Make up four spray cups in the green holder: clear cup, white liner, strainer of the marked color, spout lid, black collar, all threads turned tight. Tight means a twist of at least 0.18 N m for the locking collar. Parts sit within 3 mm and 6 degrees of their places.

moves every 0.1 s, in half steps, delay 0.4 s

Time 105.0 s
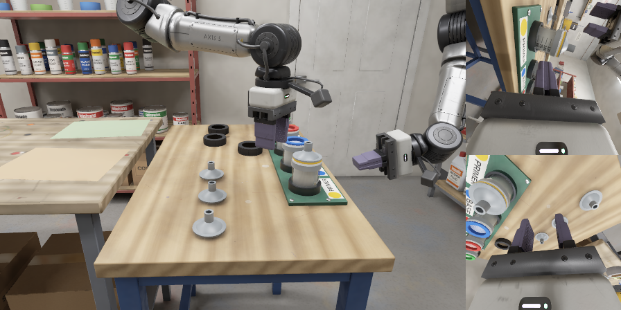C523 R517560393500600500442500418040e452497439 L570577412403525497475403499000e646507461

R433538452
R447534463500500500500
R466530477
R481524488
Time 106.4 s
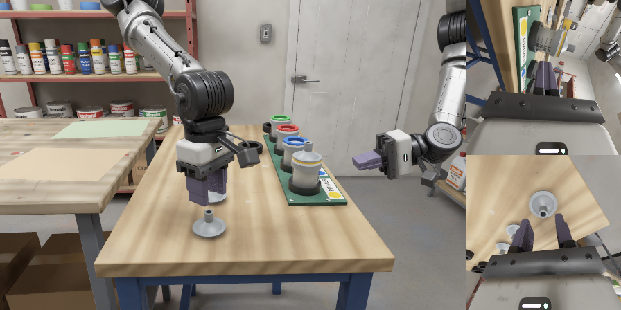C523 R489576374500600500442500418040e447491432 L570577412403525497475403499000e646507461

R500536500
R500522500500500500500
R499512501
hold
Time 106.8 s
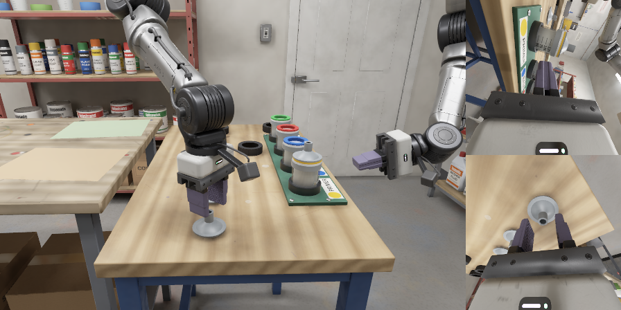C523 R489583373500600500442500418040e451494432 L570577412403525497475403499000e646507461

hold
hold
hold
hold
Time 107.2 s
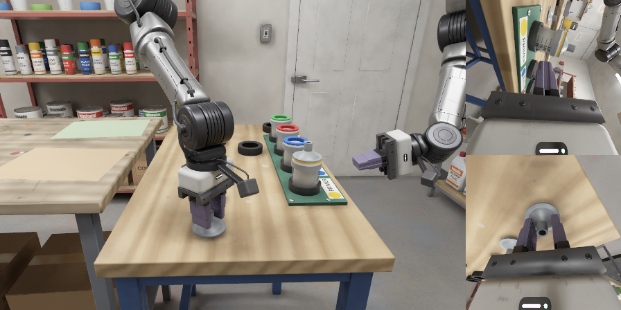C523 R489589373500600500442500418024e455495431 L570577412403525497475403499000e646507461

R501482501500500500504
R506462508
R517444523
R532436540
R548438560
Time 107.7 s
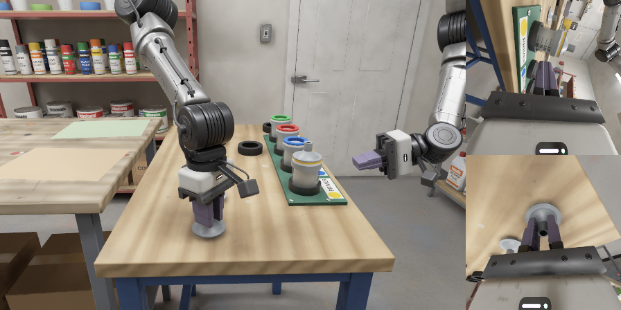C523 R489589373500600500442500418017e455496431 L570577412403525497475403499000e646507461

R559446572
R565458583
R566466585
R569472587e507512534
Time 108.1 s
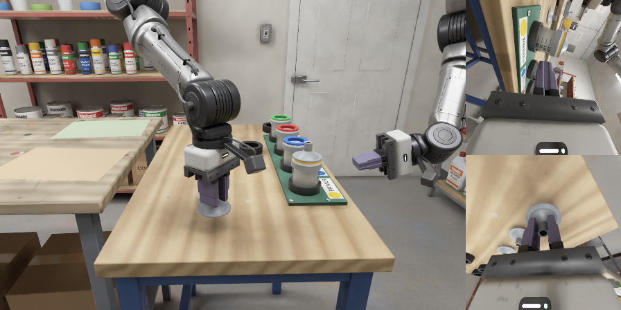C523 R492578378500600500442500418017e449493435 L570577412403525497475403499000e646507461

R569474585
R571474586
R571476586
R571476586
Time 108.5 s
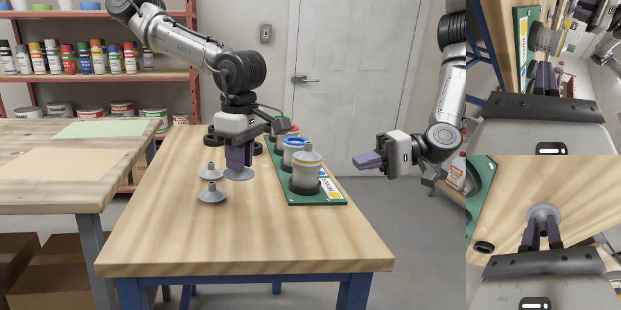C523 R505569394500600500442500418017e446494443 L570577412403525497475403499000e646507461

R569478585
R568480586
R566486585
R559494572
